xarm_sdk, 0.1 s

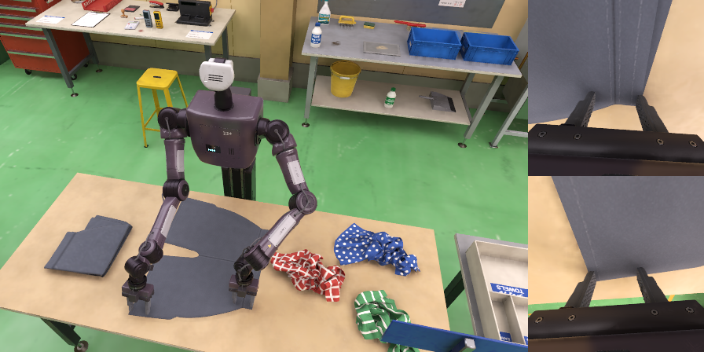R 698 -207 822, 38 0 -93, 0 100 0, 60. L 584 191 822, 26 0 -97, 0 100 0, 60. Base. Camera 1199 383 2217, -68 -13 -72, -20 98 1
right.set_servo_cartesian([697.8, -207.2, 822.2, -179.8, 22.0, -179.8])
right.set_gripper_position(463)
left.set_servo_cartesian([583.9, 190.6, 822.0, 179.9, 14.8, -179.8])
left.set_gripper_position(464)
base.move(0.0, 0.0, 0.0)

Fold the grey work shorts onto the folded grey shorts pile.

right.set_servo_cartesian([697.2, -206.8, 815.9, -179.8, 22.0, -179.8])
left.set_servo_cartesian([584.2, 190.1, 816.1, 179.9, 14.9, -179.8])
base.move(-0.1, 0.0, 0.0)
